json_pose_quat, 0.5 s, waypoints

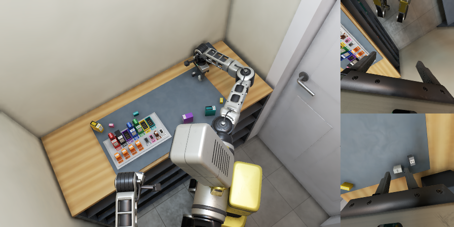R 219 -675 67, 0 0 -100, 65 -76 0, 38. L 318 126 328, 0 0 -100, 0 100 0, 110. Base. Camera 97 259 1301, 17 -45 -88, -97 -24 -6
{"right": {"position": [0.219, -0.675, 0.067], "rotation": [0.001, 0.939, 0.345, 0.000], "gripper": 0.038}, "left": {"position": [0.318, 0.126, 0.328], "rotation": [0.000, 0.000, -1.000, 0.000], "gripper": 0.110}, "base": [0.000, 0.000, 0.000]}

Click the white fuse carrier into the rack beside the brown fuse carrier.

{"right": {"position": [0.221, -0.674, 0.041]}, "left": {"position": [0.317, 0.126, 0.328]}, "base": [-0.001, 0.000, 0.000]}
